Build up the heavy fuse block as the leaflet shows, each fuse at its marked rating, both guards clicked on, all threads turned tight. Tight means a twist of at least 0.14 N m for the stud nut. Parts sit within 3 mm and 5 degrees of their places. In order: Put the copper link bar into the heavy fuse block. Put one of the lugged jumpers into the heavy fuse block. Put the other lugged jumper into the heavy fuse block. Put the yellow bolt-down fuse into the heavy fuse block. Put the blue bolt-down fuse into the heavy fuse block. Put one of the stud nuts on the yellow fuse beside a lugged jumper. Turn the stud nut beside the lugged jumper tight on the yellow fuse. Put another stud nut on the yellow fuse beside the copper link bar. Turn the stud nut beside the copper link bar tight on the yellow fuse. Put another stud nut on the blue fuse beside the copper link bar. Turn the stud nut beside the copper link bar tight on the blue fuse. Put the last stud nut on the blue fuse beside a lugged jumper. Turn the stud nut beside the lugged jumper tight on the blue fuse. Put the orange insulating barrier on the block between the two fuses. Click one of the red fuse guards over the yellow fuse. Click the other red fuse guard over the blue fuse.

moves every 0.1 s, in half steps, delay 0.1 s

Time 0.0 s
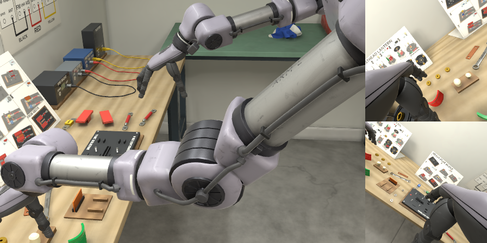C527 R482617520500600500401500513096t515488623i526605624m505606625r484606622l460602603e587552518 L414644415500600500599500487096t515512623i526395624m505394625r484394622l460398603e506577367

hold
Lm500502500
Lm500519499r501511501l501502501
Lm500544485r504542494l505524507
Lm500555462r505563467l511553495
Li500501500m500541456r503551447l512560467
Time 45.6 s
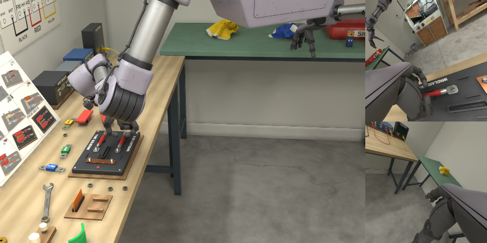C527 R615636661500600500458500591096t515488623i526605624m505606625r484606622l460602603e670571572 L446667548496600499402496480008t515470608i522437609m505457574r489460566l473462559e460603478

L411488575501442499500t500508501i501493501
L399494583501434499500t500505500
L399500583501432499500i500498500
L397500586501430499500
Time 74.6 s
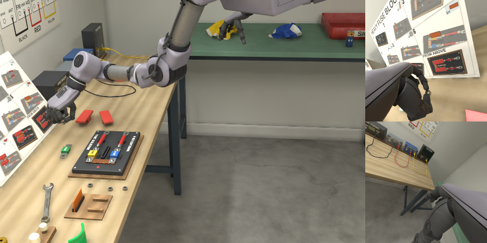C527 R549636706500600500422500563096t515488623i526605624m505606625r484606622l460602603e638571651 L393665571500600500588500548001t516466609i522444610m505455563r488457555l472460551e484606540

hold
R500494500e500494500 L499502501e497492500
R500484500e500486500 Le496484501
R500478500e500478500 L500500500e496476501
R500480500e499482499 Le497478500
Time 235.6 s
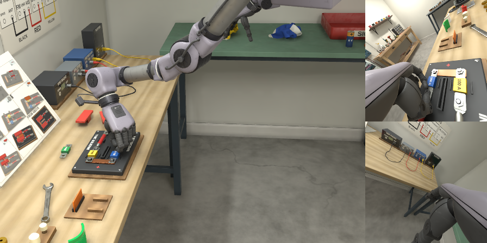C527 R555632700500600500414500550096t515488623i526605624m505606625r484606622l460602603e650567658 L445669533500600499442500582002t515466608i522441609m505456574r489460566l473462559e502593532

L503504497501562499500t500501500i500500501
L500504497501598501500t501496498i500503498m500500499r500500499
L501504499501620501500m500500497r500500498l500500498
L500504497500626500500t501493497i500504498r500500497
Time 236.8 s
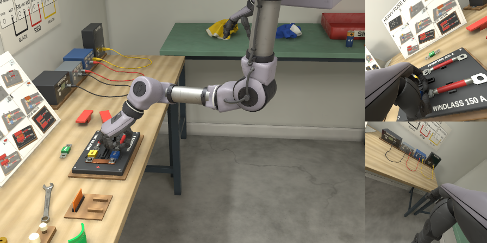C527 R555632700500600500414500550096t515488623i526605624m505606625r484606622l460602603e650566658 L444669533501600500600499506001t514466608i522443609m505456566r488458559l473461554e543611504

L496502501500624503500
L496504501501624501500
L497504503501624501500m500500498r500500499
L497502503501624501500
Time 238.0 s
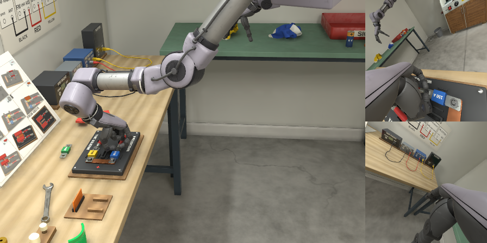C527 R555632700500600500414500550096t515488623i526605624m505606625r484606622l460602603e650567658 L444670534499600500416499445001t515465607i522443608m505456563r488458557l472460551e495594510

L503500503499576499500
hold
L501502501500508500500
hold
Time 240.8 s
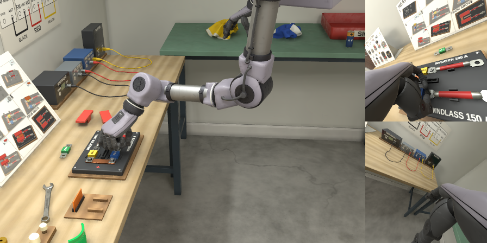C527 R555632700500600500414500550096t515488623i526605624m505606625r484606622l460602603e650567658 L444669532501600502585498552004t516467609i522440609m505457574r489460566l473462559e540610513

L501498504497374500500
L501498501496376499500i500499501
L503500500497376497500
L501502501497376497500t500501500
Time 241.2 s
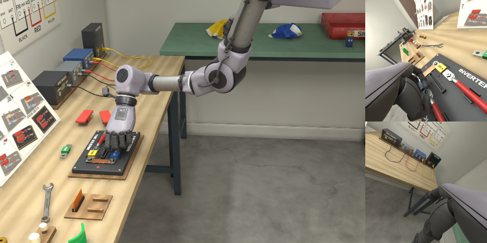C527 R555632700500600500414500550096t515488623i526605624m505606625r484606622l460602603e650567658 L444669533499600501515499599003t516467609i522441609m505457574r489460566l473462559e522604527

L503504500497384497500
L507502499499426496500i500497502
L507502499500468497500i500496502
hold
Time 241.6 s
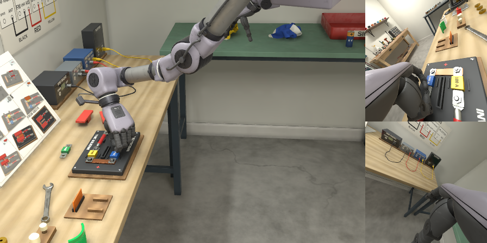C527 R554632700500600500414500550096t515488623i526605624m505606625r484606622l460602603e650567658 L444669534500600500443500582004t516468609i522441609m505457574r489460566l473462559e502593532

L501502499i500496502
Lt500498500i500499502
L501502499500504500500t500494500i500504501
L501502499500506500500
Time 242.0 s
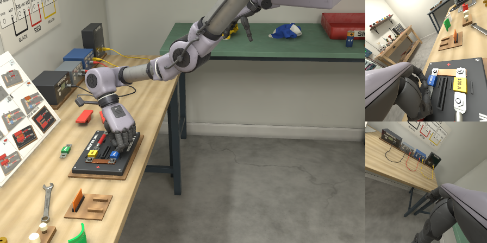C527 R555632700500600500414500550096t515488623i526605624m505606625r484606622l460602603e650567658 L445669534501600500441500581004t516468609i522441609m505457574r489460566l473462559e501593532

L500504500501512501500t500499500i500505500
L500504497501524501500t500499499i500502499
L500504497501560501500t501496497i500505497m500500499r500500498l500500499
L497506497500596500500i500503498m500500497l500500498
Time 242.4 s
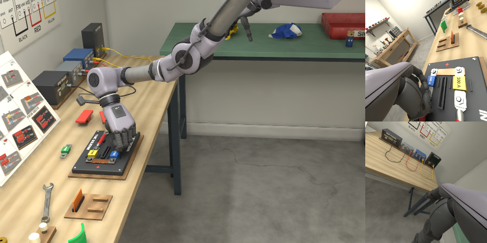C527 R555632700500600500414500550096t515488623i526605624m505606625r484606622l460602603e650567658 L445669533500600500448500585001t515466609i522444610m505457574r489460566l473462559e504595532

L500506497500618500500t501495498i500504498r500500497
L497504497500624500500t501494498m500500497r500499498l500500498
L497504497501624501500
L497504497500620503500t501493497i499506498m500500498r500499498l500499498
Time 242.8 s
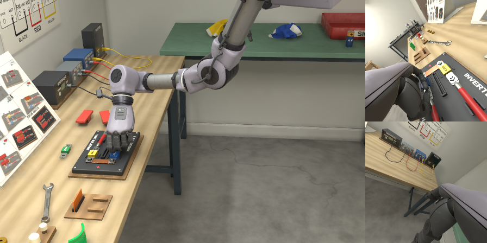C527 R555632700500600500414500550096t515488623i526605624m505606625r484606622l460602603e650567658 L444669533501600501520499598001t515466608i522444609m505457571r489460563l473462557e523605526

L497504497499622501500
L496504499499624501500t502492497m500499498r500500497l500499498
L496504499500624500500t502491497i499507497m500499498r500500498
L496504499501624501500
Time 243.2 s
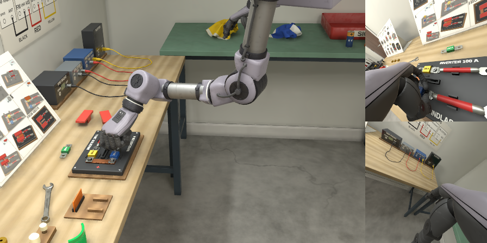C527 R555632700500600500414500550096t515488623i526605624m505606625r484606622l460602603e650566658 L444670533501600500586499551001t514466608i522444609m505457569r488459561l473461555e539610514

L497504500500622503500t503490496i499507496m500500498r500499499l500500499
L497504500500622503500
L497504500500622503500
L496504501501620501500t503489496i499508496m500500499r500500499l500499499
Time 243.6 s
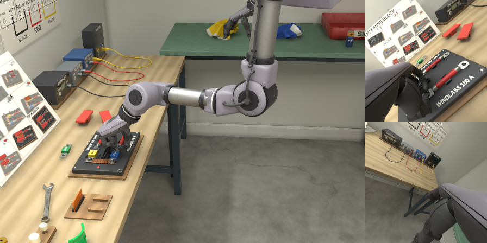C527 R555632700500600500414500550096t515488623i526605624m505606625r484606622l460602603e650566658 L443670533501600500595499468001t514466608i522444609m505456566r488458559l473461554e541611497

L497504503501624501500
L497504503501620501500t503487496i499510495m500499498r500500498l500499499
L499504504501620501500
L500504503501622501500t502486495i499511494r500499499l500500499
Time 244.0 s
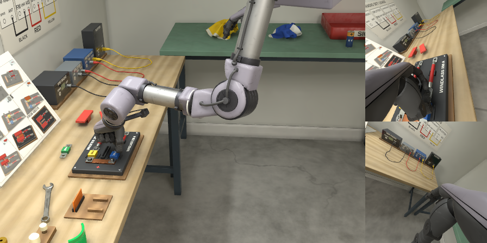C527 R555632700500600500414500550096t515488623i526605624m505606625r484606622l460602603e650567658 L443670534501600499539499408002t516467608i522444609m505456565r488458558l472460553e525607485

L500506503503624500500
L501506504503622500500
L503506503501622499500
L503504503500614500500
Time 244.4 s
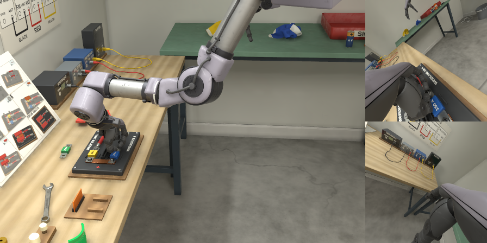C527 R555632700500600500414500550096t515488623i526605624m505606625r484606622l460602603e650567658 L443669534500600499456500410001t516466608i522444610m505455564r488457557l472460552e505600496

L503504503501574499500
L500504503501534499500
L500504503
hold
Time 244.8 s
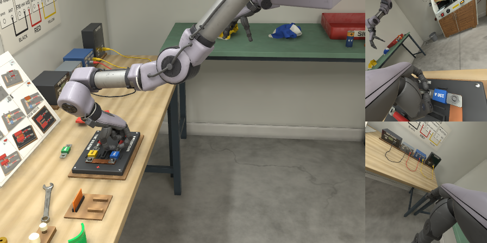C527 R554632700500600500414500550096t515488623i526605624m505606625r484606622l460602603e650567658 L444669534501600500416501445001t516466609i522443610m505455564r488457557l472460552e494593510

Lt501490495i499509494m500500499r500500499l500500499
Lt500497498i500503498
L500502503500500503500t500501500i500499500m500500501r500500501l500500501
L500500503500492503500m500500501r500500501l500500501
L499498501500478503500t500501500i500498500
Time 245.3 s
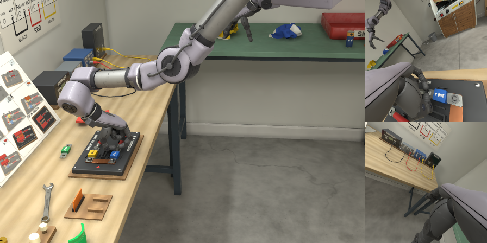C527 R555632700500600500414500550096t515488623i526605624m505606625r484606622l460602603e650567658 L444669535500600500417500445002t516466608i522444609m505455564r488457557l472460552e494593511

L497498497500440500500t500501500
L496500496500400500500t500503500i500496500m500501502r500501502l500501501
L497502494500380500500t500502500m500501505r500502504l500501504
L499500499501372501500m500501507r500502506l500502505
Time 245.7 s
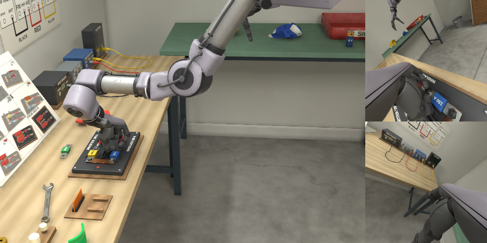C527 R554632700500600500414500550096t515488623i526605624m505606625r484606622l460602603e650566658 L443669534500600499454499411005t516468608i522440610m505456565r488458558l472461553e501598500

L500500497501376501500t500501500r500501505l500501504
L499500496501372501500i500499500m500500503
L500500497501374504500m500500502r500500502l500500502
L500500497501372504500
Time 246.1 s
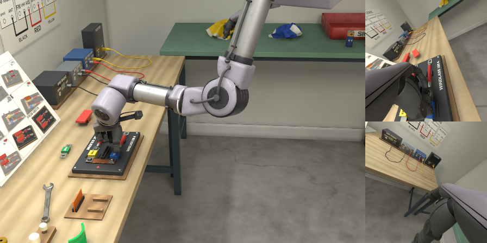C527 R555632700500600500414500550096t515488623i526605624m505606625r484606622l460602603e650566658 L443669533502600499541498409006t516469608i522439609m505456572r489459564l473462557e522606485

L501500499500378503500
L500500497500378503500m500500501r500500501
L501500499497382503500m500500501
L501504499497378503500m500500501l500500501
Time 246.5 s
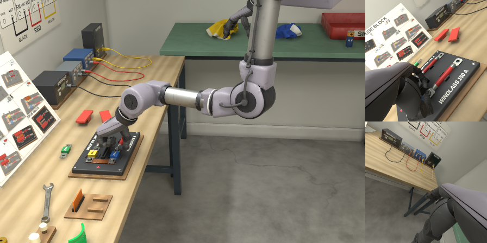C527 R555632700500600500414500550096t515488623i526605624m505606625r484606622l460602603e650567658 L443669533502600501596499473007t516469608i522438610m505456573r489459565l473462559e539611494

L501504501497380503500m500500501
L501504501496378501500
L501500501496414501500
L499498501496460501500
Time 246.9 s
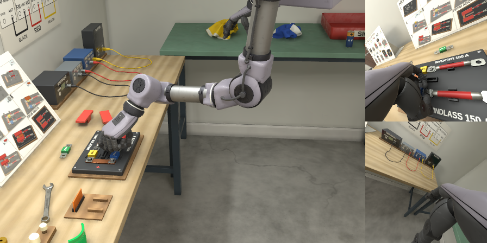C527 R555632700500600500414500550096t515488623i526605624m505606625r484606622l460602603e650567658 L444671533501600501585498553007t516469608i522438610m505456574r489459566l473462560e541611512

hold
hold
Lt500499500i500501500
Lt500496500i500504500
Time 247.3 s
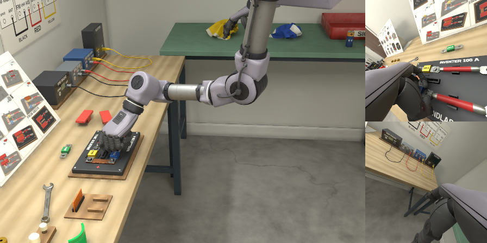C527 R555632700500600500414500550096t515488623i526605624m505606625r484606622l460602603e650567658 L444670533500600500580500560007t516469608i522438610m505456574r489459566l473462560e538610516

Lt500495500i500505500
Lt500501500i500505500
Li500505500
Lt500497498i500503498
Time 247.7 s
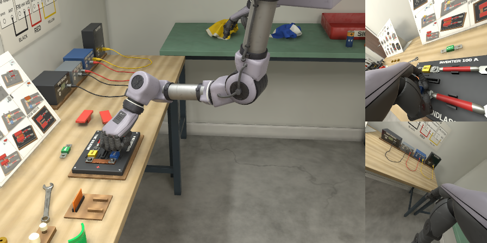C527 R555632700500600500414500550096t515488623i526605624m505606625r484606622l460602603e650567658 L444670533500600500580500560003t516468609i522443610m505456574r489459566l473462560e538610516

Lt502482491i499514490m500500498r500500498l500500498
Lt504473485i498521483m500500497r500500497
Lm500500497l500500497
L500500500500506500500t504474485i498522483m500500497r500500497
L499502499500518500500t505471482i498525479m500500497r500500497l500500498
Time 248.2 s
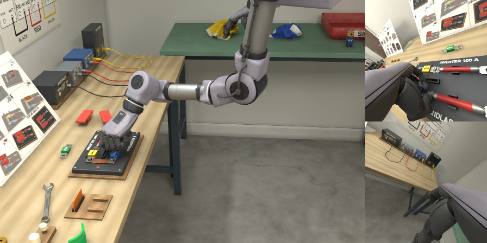C527 R555632700500600500414500550096t515488623i526605624m505606625r484606622l460602603e650567658 L444670533500600500580500560001t515466608i522444609m505456572r489459563l473462558e538610516

L499502499500548500500t506469478i498527475m500500497l500500498
L497502500500580500500t507467475i498529472m500500497r500499497l500500498
L496502499500596500500t507467475m500500497l500500498
L496502499501602501500m500500497r500499497l500499498
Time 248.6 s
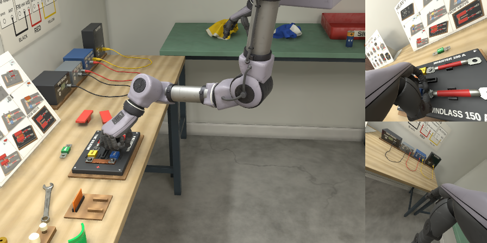C527 R555632700500600500414500550096t515488623i526605624m505606625r484606622l460602603e650567658 L444670533501600500595499532001t515466608i522444610m505456568r488459560l473462555e542611510

L494502500501606501500m500500497l500499498
L496502501501604501500
L494502503501572501500i498530471m500499498r500499499l500499498
hold
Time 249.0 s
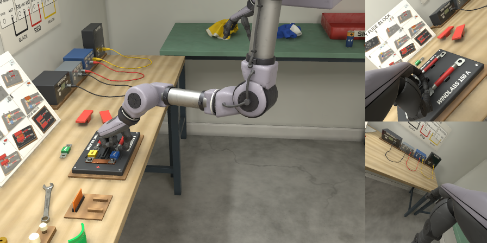C527 R555632700500600500414500550096t515488623i526605624m505606625r484606622l460602603e650567658 L444670533500600500592500461000t516465608i522443610m505456564r488458557l473461553e540611495

L496502501500510500500
hold
hold
Lt503471480i498528476l500499500
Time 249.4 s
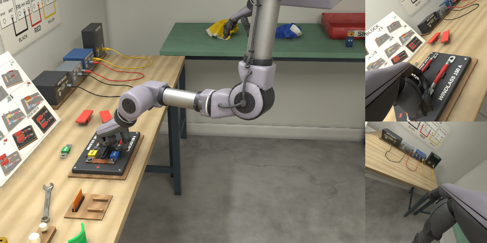C527 R555632700500600500414500550096t515488623i526605624m505606625r484606622l460602603e650567658 L443670533500600500586500449002t518465609i522443610m505455563r488457556l472460551e538610492

Lt501487493i499514492
L496500501t500501500i500501500l500501500
L497500503i500499500l500501500
L497494503t500501500i500498500
L499488501500500500500i500498500
L497484500t500502500i500497500
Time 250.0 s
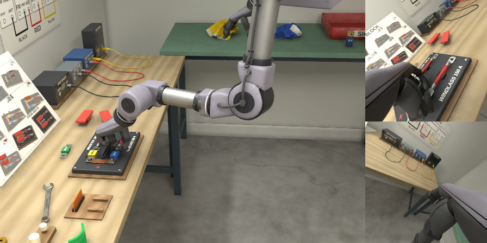C527 R555632700500600500414500550096t515488623i526605624m505606625r484606622l460602603e650567658 L443669533500600500585500448004t518468609i522442610m505455563r488457556l472461551e538610492

L500484500t500503499i500496500m500500501
L500488500t499502500i500497500m500501505r500502504l500501504
Lm500500506r500501505
Lt498499500m500500506r500501505l500501505
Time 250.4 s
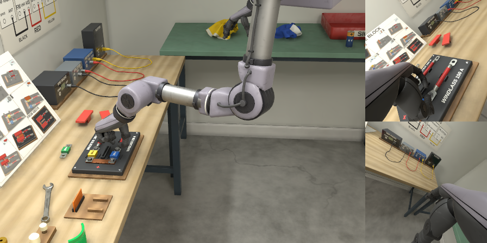C527 R555632700500600500414500550096t515488623i526605624m505606625r484606622l460602603e650567658 L443666533500600500586500448008t517470608i522438610m505456566r488459558l473461553e538610491

Lm500500506r500501506l500501505
Lm500501505
Li500501499
L499498493500498500500t500501500i500499499l500500501
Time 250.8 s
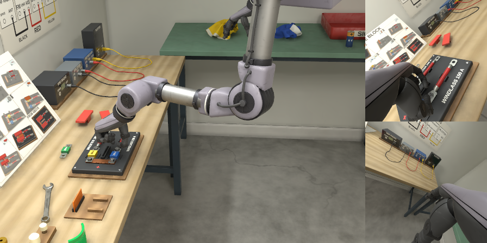C527 R555632700500600500414500550096t515488623i526605624m505606625r484606622l460602603e650567658 L443666533500600500586500448007t516469608i522438610m505456573r489460565l473462559e538610491

L488488459500486500500r500500501
L476480418500474500500
L467478385500464500500
L464482376500460500500
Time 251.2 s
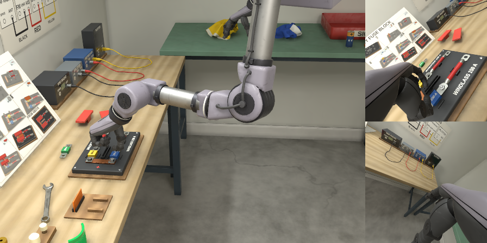C527 R555632700500600500414500550096t515488623i526605624m505606625r484606622l460602603e650566658 L439664522500600500591500459008t515470608i522437609m505457574r489460566l473462559e537609484

L463484372500458500500
L461484368500458500500
L461484368499458501500
L463488372499458501500
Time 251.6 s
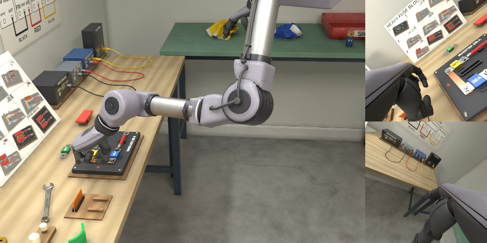C527 R555632700500600500414500550096t515488623i526605624m505606625r484606622l460602603e650566658 L432660495500600501599500488008t515470608i522437609m505457574r489460566l473462559e532601465

L468500392500464500500
L477512419500474500500
L487516454
L495512486499496501500
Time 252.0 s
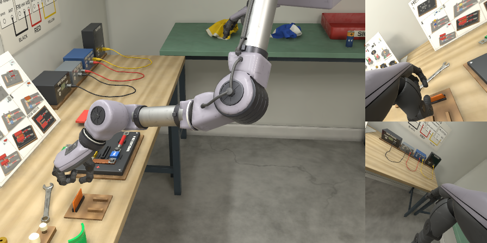C527 R555632700500600500414500550096t515488623i526605624m505606625r484606622l460602603e650566658 L426661475500600501599500511008t515470608i522437609m505457574r489460566l473462559e527593454

L500510500
hold
hold
hold
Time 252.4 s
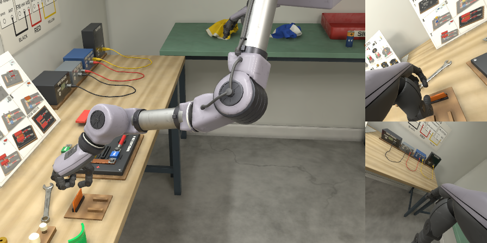C527 R555632700500600500414500550096t515488623i526605624m505606625r484606622l460602603e650567658 L425662474500600500599500511008t515470608i522437609m505457574r489460566l473462559e526594455

hold
L501520501499498499500
L499538501
L500544503
L500534500
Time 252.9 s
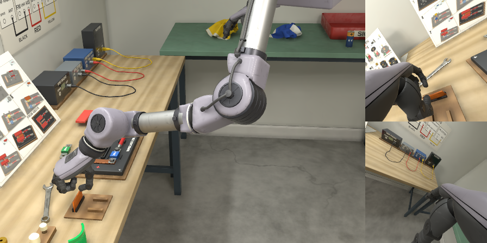C527 R555632700500600500414500550096t515488623i526605624m505606625r484606622l460602603e650567658 L425666474501600500599499512008t515470608i522437609m505457574r489460566l473462559e526596458

L501522499
L500512500
hold
hold
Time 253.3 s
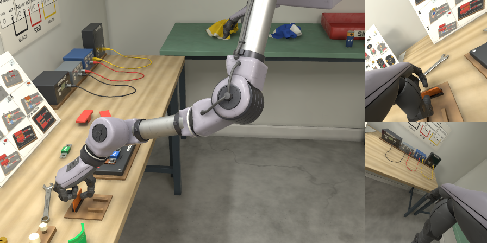C527 R555632700500600500414500550096t515488623i526605624m505606625r484606622l460602603e650567658 L425671474500600500599500512008t515470608i522437609m505457574r489460566l473462559e526598462

hold
Lt500496500i500503500
Lt500495500i500504500
Lt500495500i500504500
Li500505500
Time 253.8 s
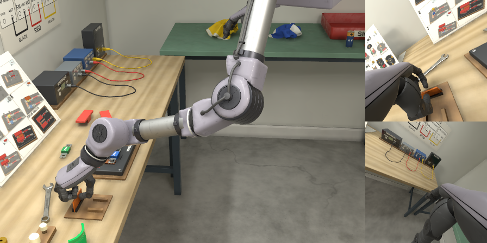C527 R555632700500600500414500550096t515488623i526605624m505606625r484606622l460602603e650567658 L425671474500600500599500512003t515466608i522440609m505457574r489460566l473462559e526598462

Lt500498500i500505500
Lt500498500i500505500
Lt500497500i500505500
Lt500496500i500505500
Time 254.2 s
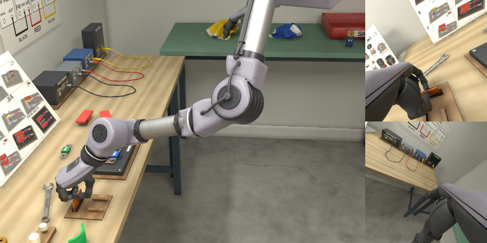C527 R555632700500600500414500550096t515488623i526605624m505606625r484606622l460602603e650567658 L425671474500600500599500512000t516464609i522446609m505457574r489460566l473462559e526598462

Lt500496500
Lt500500499i500501499
Lt501497497i500503497m500500498r500500498l500500499
Lt501496497i500504497m500500497r500500497l500500497
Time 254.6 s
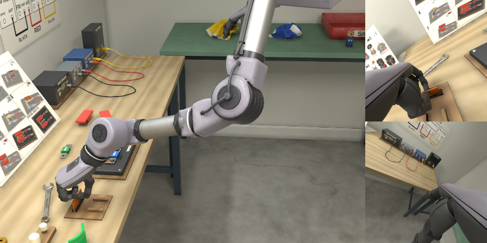C527 R555632700500600500414500550096t515488623i526605624m505606625r484606622l460602603e650567658 L425671474500600500599500512000t515462609i521448610m505457574r489460566l473462559e526598462

Lm500500497
Li500504498m500500497r500500497
Lm500500497r500500497l500500498
Lm500500497l500500498
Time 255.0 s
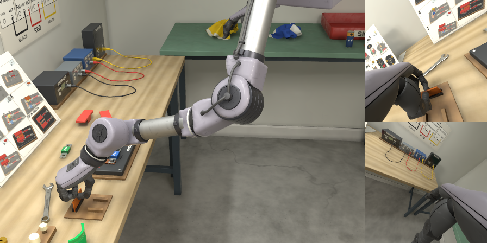C527 R555632700500600500414500550096t515488623i526605624m505606625r484606622l460602603e650567658 L425671474500600500599500512000t516462608i521448609m505457570r489460562l473462556e526598462

Lm500500497r500500497l500500498
L500494500m500500497l500499498
L500484500
L500462506m500500497r500499498l500499498
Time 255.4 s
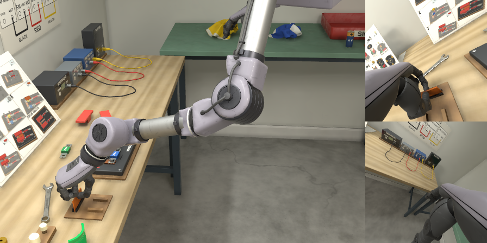C527 R555632700500600500414500550096t515488623i526605624m505606625r484606622l460602603e650567658 L425671474500600500599500512000t516462608i521448609m505456566r489460559l473462554e526598461

L501438516
L506438544
L513464579500498503500m500499499r500499498l500499499
L518488611501498504500
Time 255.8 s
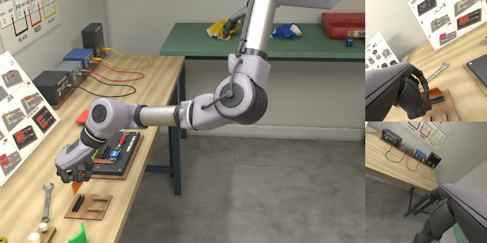C527 R554632700500600500414500550096t515488623i526605624m505606625r484606622l460602603e650566658 L426660480500600499599500512000t515462608i521448609m505456564r488459557l473461552e527596457

L519498621501496504500
L519498615499498504500
L519498615499498504500
L519500615501498504500
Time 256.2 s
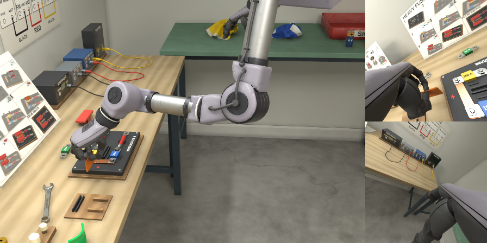C527 R555632700500600500414500550096t515488623i526605624m505606625r484606622l460602603e650567658 L430659504496600499599504514000t515462608i521448609m505456563r488458556l472460552e532606476

L518500616501498504500
L518506605500498503500
L514516581500498503500
L508520548
